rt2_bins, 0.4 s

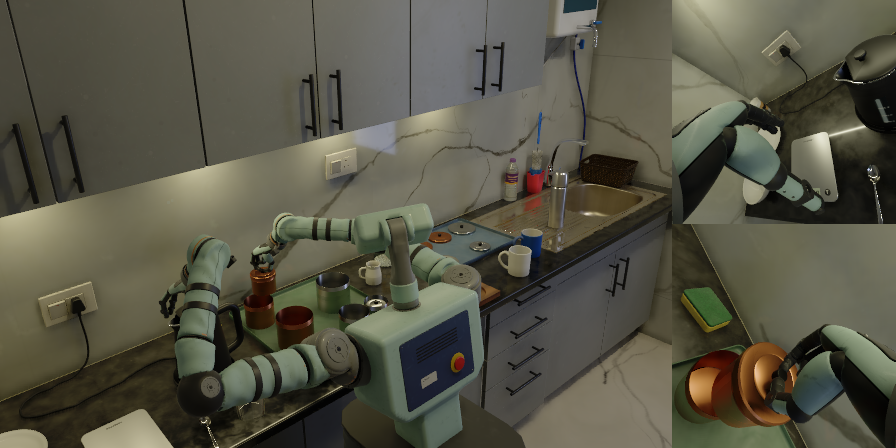R 697 28 183, 5 2 -100, 91 41 5, 4, tips 15 26 91, 15 48 92, 6 38 53. L 346 430 349, 0 0 -100, -87 -50 0, 81, tips 13 10 103, 18 -89 104, 3 -90 105. Base. Camera -810 853 1060, 74 -55 -39, -62 -79 -5

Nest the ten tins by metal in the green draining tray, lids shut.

0 128 127 128 128 128 128 255 128 128 128 128 128 128 128 128 128 128 127 128 128 128 128 0 128 128 128 128 128 128 128 128 128 128 150 128
